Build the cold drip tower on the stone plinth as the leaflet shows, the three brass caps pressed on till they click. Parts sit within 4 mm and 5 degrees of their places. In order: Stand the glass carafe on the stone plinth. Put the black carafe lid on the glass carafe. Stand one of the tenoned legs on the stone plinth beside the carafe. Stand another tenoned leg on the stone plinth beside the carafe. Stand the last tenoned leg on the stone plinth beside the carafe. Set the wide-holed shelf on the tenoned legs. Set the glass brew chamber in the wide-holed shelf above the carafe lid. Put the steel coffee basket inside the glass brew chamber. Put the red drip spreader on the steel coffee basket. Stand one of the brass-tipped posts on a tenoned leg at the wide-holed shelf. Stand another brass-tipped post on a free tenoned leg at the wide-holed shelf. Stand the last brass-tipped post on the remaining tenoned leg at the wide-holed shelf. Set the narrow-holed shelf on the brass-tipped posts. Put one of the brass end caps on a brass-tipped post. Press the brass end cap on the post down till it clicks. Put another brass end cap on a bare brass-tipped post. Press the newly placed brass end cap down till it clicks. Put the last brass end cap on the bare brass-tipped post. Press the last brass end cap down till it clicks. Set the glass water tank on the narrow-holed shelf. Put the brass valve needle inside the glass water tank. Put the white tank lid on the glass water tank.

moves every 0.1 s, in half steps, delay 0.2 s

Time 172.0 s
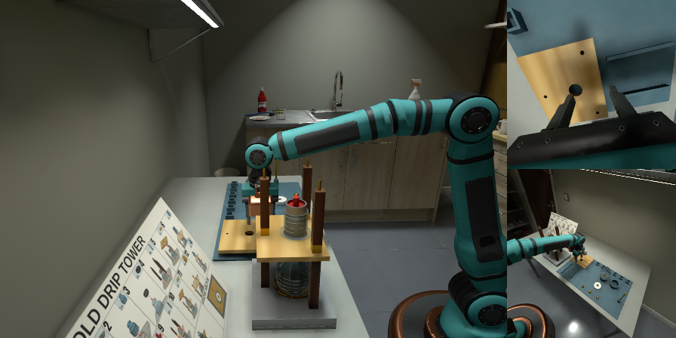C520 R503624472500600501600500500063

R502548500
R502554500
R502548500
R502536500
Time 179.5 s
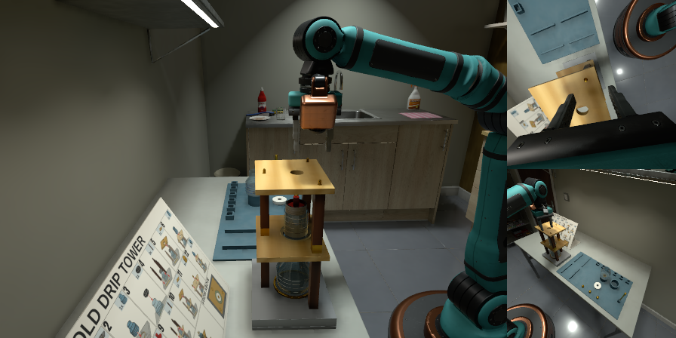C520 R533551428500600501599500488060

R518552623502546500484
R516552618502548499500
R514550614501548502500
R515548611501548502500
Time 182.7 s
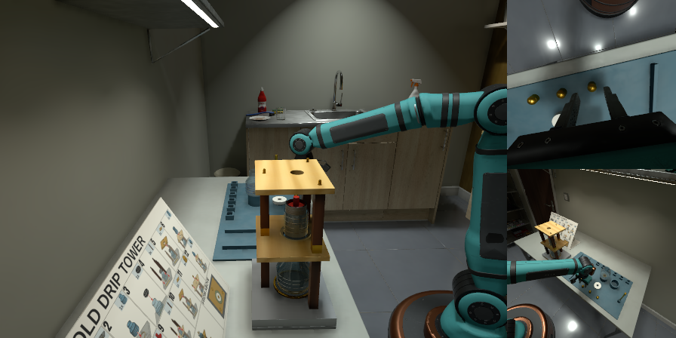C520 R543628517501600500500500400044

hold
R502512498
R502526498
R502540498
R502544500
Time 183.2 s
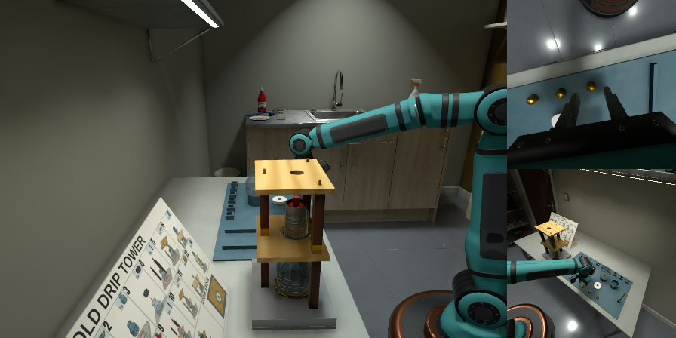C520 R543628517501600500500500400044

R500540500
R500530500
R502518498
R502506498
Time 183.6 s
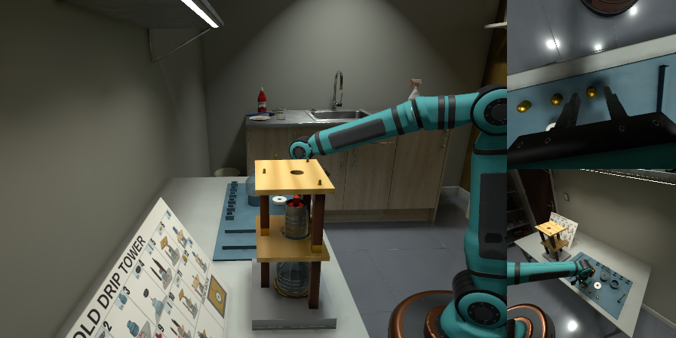C520 R543635517501600500500500400044

hold
hold
R500498498500500500460
R500498498500500500460
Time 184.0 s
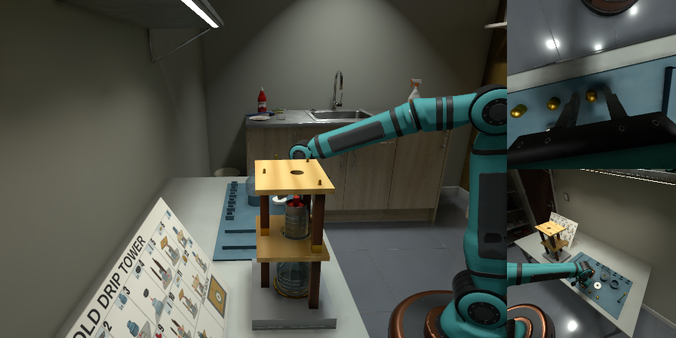C520 R543638517501600500500500400044

R502498500500500500460
hold
hold
hold
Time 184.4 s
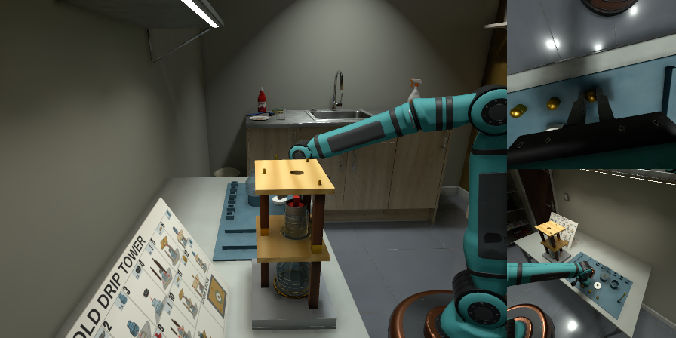C520 R543638517501600500500500400019

R500484498
R502462496
R502430492
R504400484
R506380472
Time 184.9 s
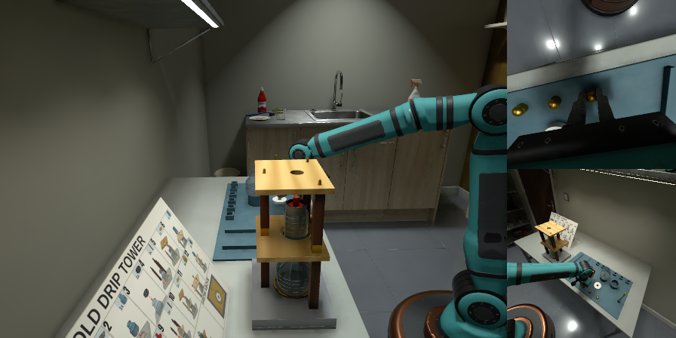C520 R543636517501600499500499400019

R510370458
R512374442
R516382428
R518394412
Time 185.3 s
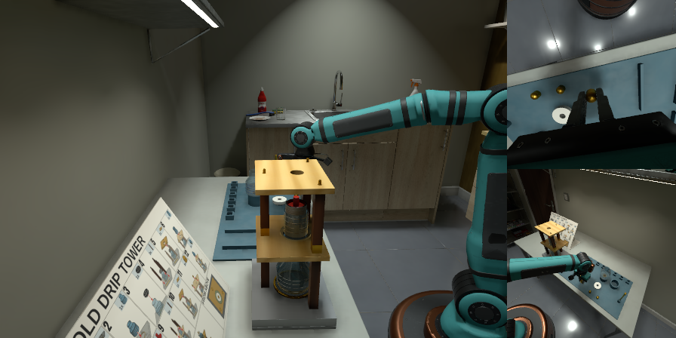C520 R544618513500600500500500400019

R520404400
R522414390
R522420386
R522424384
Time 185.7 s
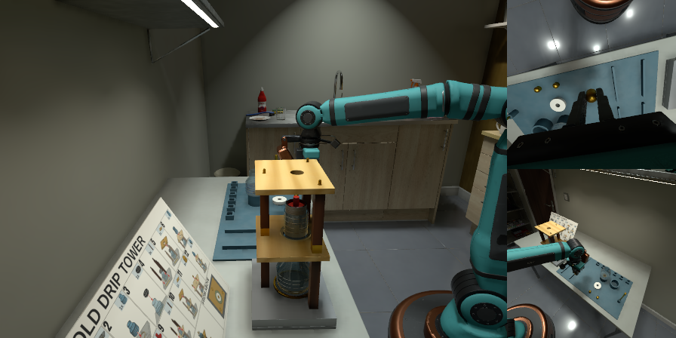C520 R546600500501600500500500400019

R524426382
R520428382
R516426382
R510426380
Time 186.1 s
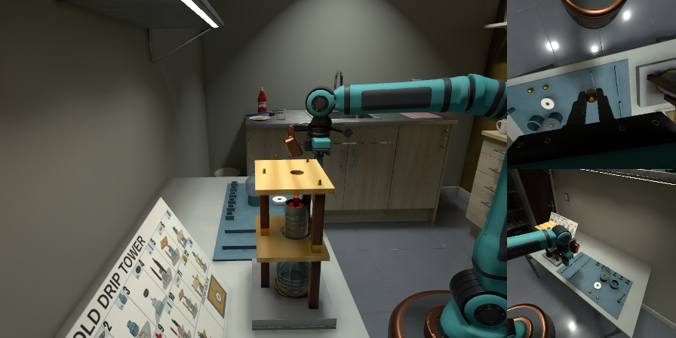C520 R550587481501600500500500400019

R504426380
R498426380
R490426382
R482426382
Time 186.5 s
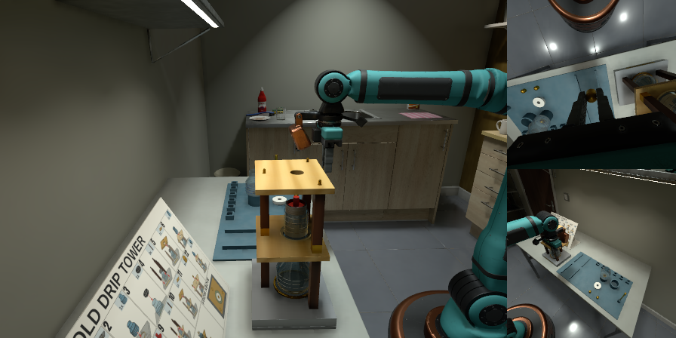C520 R552575461501600500500500400019

R474426384
R468428384
R464428386
R460428386
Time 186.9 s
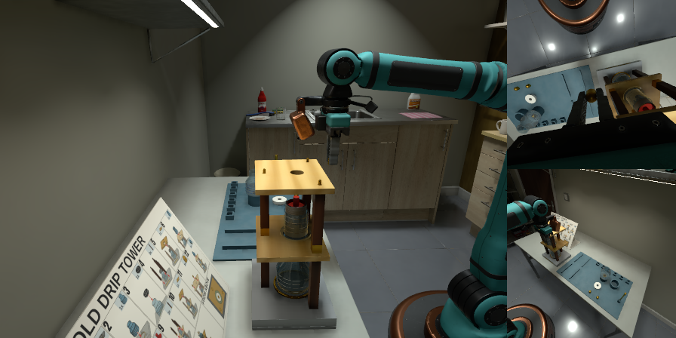C520 R549563442500600500500500400019

R458428386
R458432386
R458436384
R458454386
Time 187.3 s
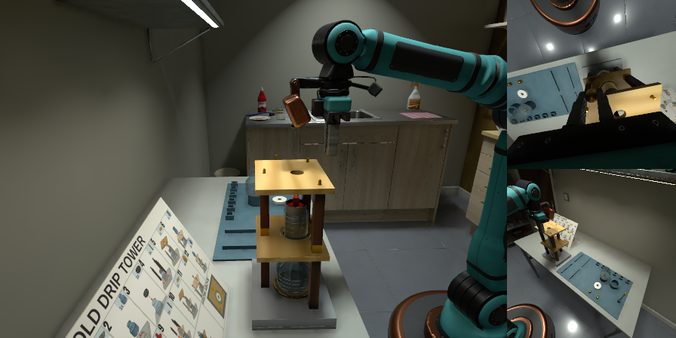C520 R542551423500600500500500400019

R460478390
R466512408
R476544434
R486558460
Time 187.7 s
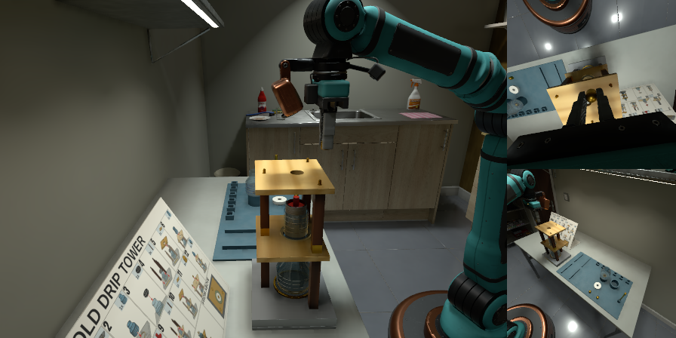C520 R535543403501600500500500400019

R496556482
R500538494500500500500
R502520500
hold
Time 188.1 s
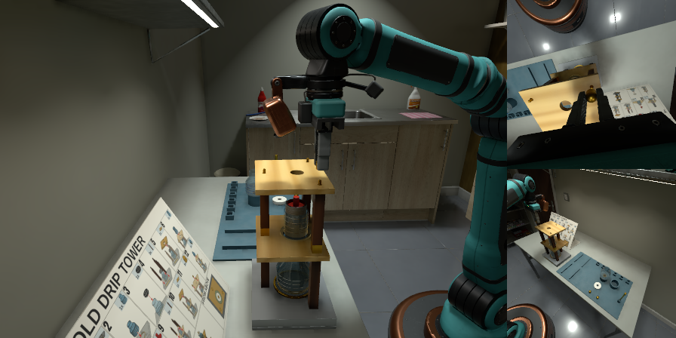C520 R532551394501600500500500400019

hold
hold
hold
hold
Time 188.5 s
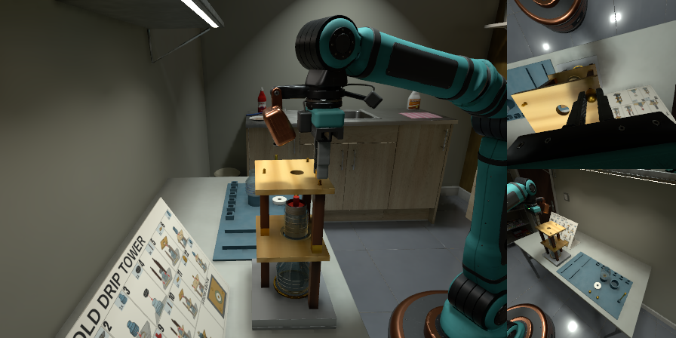C520 R531554394501600500500500400019

hold
R504496504
R504496506
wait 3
R502500502
R502504502
R502508502
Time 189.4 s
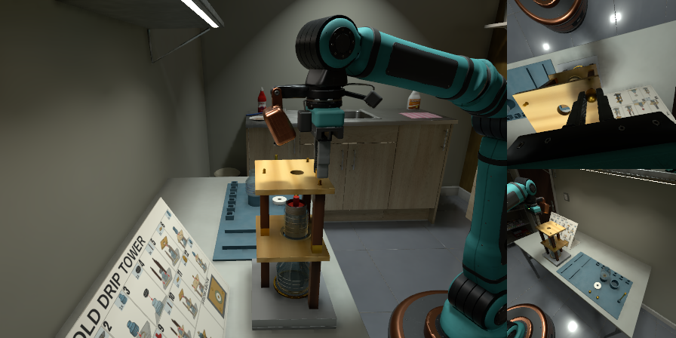C520 R532554394501600500500500400019

R502512502
R502514502
R502516502
R502516502
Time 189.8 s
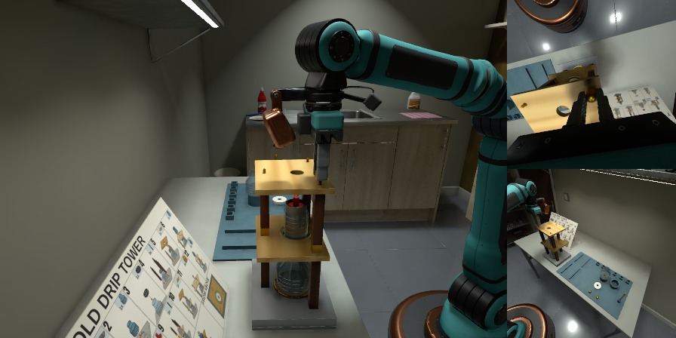C520 R532555394501600500500500400019

R502514502
R504514502
R502518500
R502520500
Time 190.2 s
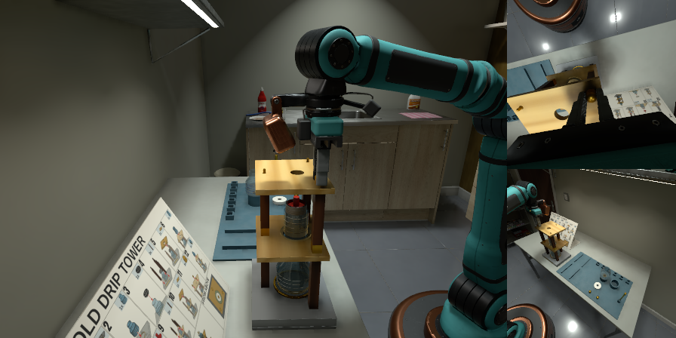C520 R532557394501600500500500400019

R500516500
R502506502
R502496502
hold
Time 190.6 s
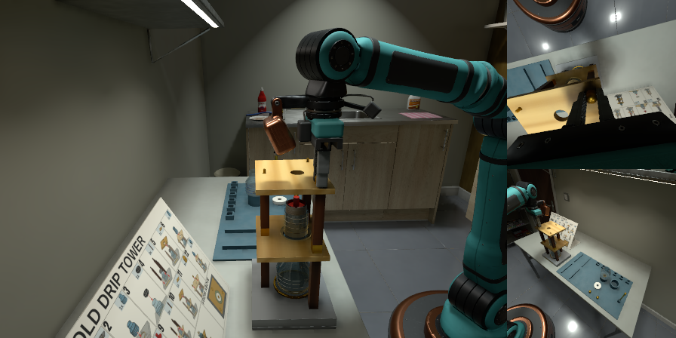C520 R532558394501600500500500400019

hold
R504496502
hold
hold
R502496502500500500511
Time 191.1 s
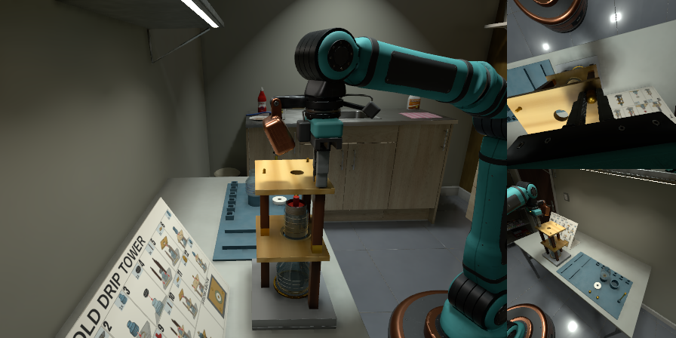C520 R531558394501600500500500400019

hold
hold
hold
R504492502
R504480502
